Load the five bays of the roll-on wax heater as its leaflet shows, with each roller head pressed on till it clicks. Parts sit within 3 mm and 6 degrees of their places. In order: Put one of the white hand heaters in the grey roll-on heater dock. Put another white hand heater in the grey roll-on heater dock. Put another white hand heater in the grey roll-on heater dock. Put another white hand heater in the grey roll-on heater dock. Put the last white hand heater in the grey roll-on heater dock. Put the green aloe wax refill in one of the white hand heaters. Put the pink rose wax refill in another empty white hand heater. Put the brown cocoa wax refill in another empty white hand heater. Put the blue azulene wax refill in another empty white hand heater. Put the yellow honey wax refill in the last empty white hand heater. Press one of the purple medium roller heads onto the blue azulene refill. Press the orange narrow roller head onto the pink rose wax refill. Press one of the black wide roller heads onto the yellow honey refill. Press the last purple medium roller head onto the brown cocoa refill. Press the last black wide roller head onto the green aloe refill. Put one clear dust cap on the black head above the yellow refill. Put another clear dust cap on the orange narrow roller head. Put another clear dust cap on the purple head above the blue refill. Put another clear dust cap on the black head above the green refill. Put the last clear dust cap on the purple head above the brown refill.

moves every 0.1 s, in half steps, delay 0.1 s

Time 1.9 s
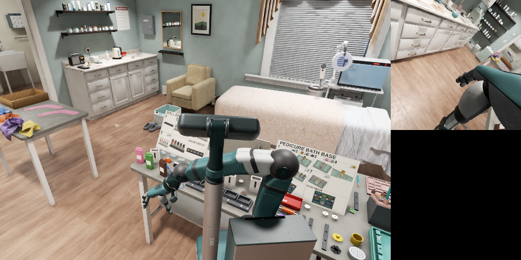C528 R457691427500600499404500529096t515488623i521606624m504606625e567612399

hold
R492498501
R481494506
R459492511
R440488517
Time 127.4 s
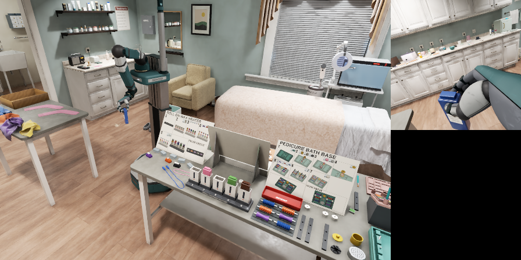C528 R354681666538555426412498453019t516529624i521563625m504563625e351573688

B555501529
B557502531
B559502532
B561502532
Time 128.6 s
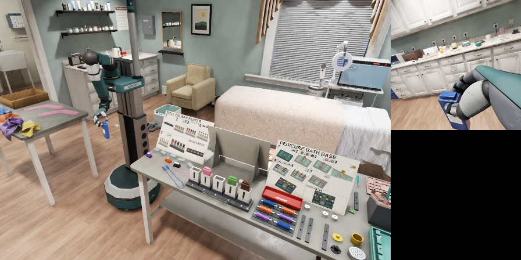C528 R336681601559555440430498429019t516529624i521563625m504563625e326573621

B577503540
Rt501517495m500495499 B578503540
B578503541
B579503542
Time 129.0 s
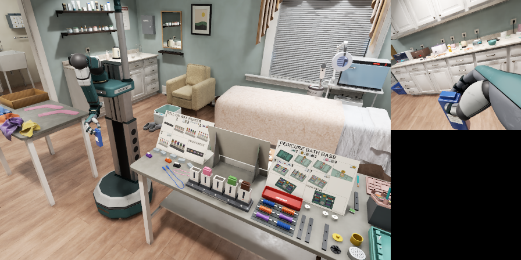C528 R334681574565555448439498421019t515529624i521563625m504564625e322573593

B580503542
B580503542
B581503542
B580504542
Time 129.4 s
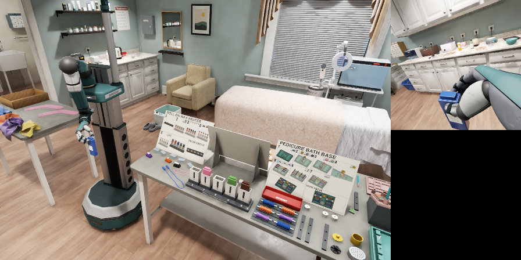C528 R336681546571555456449498414019t515529624i521563625m504564625e321573564

B580504542
B580504541
B580503540
B579503540
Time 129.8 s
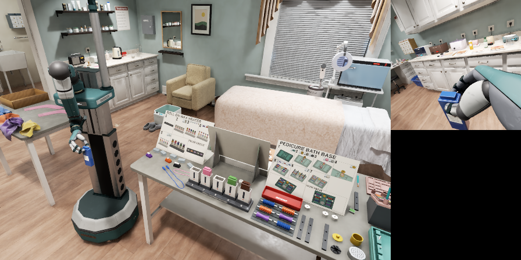C528 R341681519576555465460498408019t515529624i521563625m504564625e324573534

B579503541
B577503541
B576503540
B576503540
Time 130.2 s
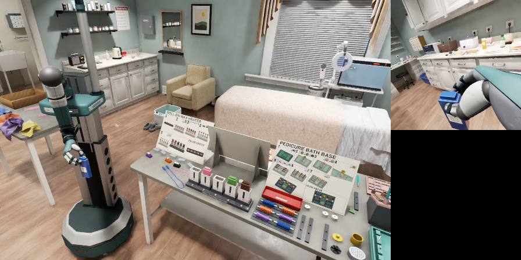C528 R349681493580555475471498404019t515529624i521563625m504564625e330573506

B574503539
B573503538
B570503536
B569503535
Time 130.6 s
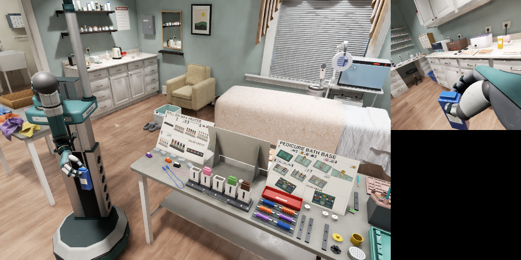C528 R359681470582555484482498402019t515529624i521563625m504564625e339573481

B567503534
B566503533
B563502531
B561502529
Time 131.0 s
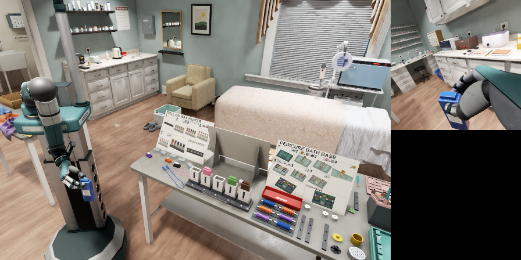C528 R371681450583555493493498400019t515529624i521563625m504564625e350573459

B558502528
B556502528
Ri500489497m500494497 B554502526
B551501524
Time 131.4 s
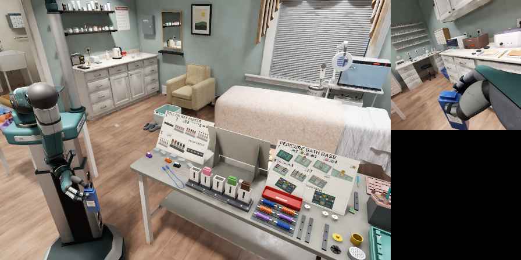C528 R382681435584555500501498400019t515529624i521563625m504564625e361573442

B548501522
B545501521
B542501520
B539501518
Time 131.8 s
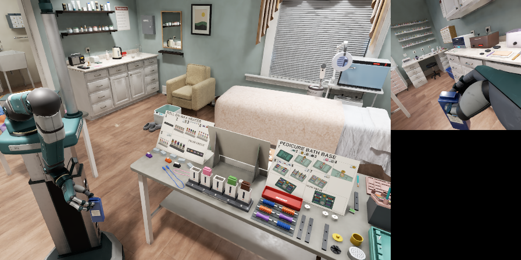C528 R392681422583555506508498400019t515529624i522563625m504564625e370573428

R498498498 B536500517
R498498500 B534500515
B530500514
B526500513
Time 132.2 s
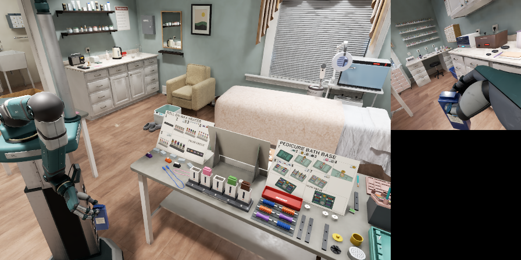C528 R400681413583555510513498401019t515529624i522563625m504564625e378573418

B523500511
B520500510
B516500509
B512500508
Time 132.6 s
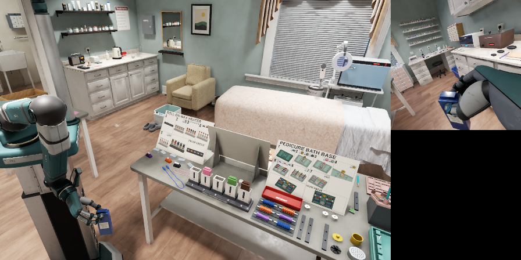C528 R405681408583555512516498401019t515529624i522563625m504564625e383573412

B509500507
B506500505
hold
hold
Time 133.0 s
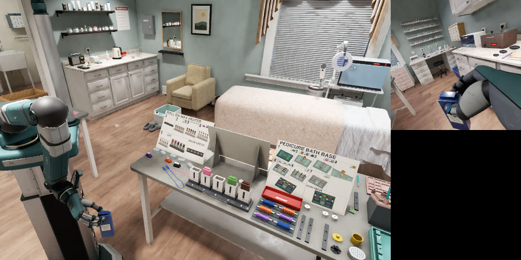C528 R407681406583555513517498401019t515529624i522563625m504564625e384573410

hold
hold
B505500507
B513500521
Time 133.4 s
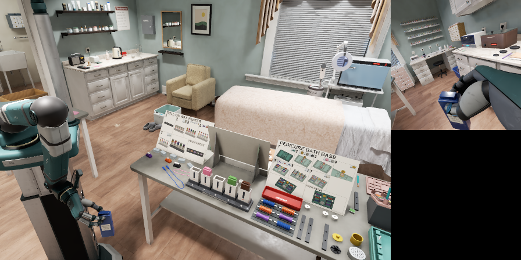C528 R407681407582555514518498402019t515529624i522563625m504564625e385573410

B522501537
B529501550
R502500502 B535502559
B540502567
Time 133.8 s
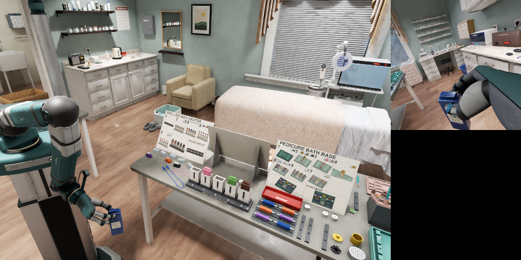C528 R420681411580555525531498405019t515529624i522563625m504564625e397573411

B543503573
R502500500500500500500 B544503574
B541503571
B538502564
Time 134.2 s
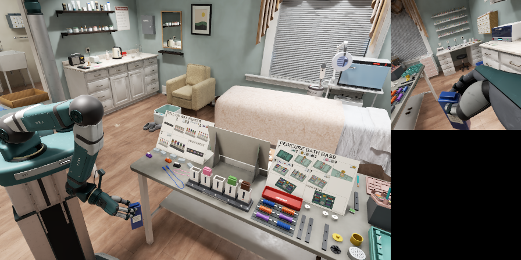C528 R438681420573555541551498414019t515529624i522563625m504564625e416573415

B532502555
B525501543
B516501529
R496498501 B508500513
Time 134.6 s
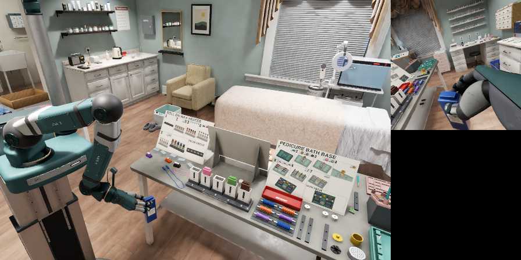C528 R448681427567555550561498421019t515529624i522563625m504564625e426573419

R496498499 B505500505
B509500504
B517500507
B525501509
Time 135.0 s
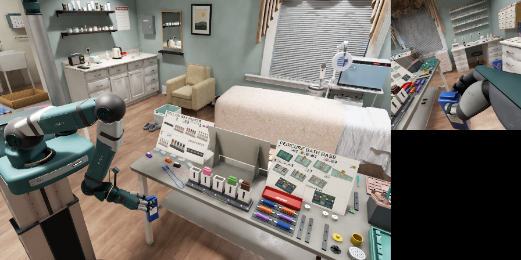C528 R451681426566555551562498422019t515529624i522563625m504564625e430573418

B532501510
Rt503517495 B539501511
B546501512
B552501515
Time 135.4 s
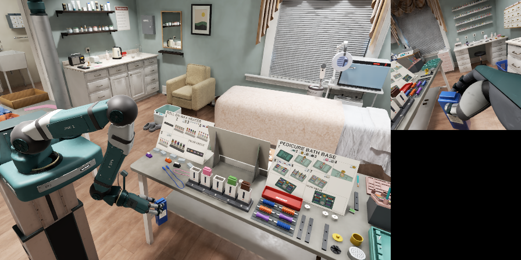C528 R463681421564555554565498424019t516529624i522563625m504563625e443573412

B558501517
B562501519
B567501521
B569501523
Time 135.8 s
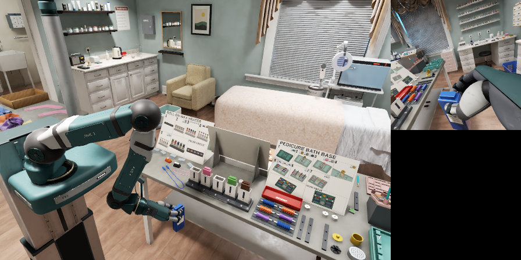C528 R484681412561555557569498428019t516529624i522563625m504563625e464573403

B572502524
B574502525
B575502524
B576502524
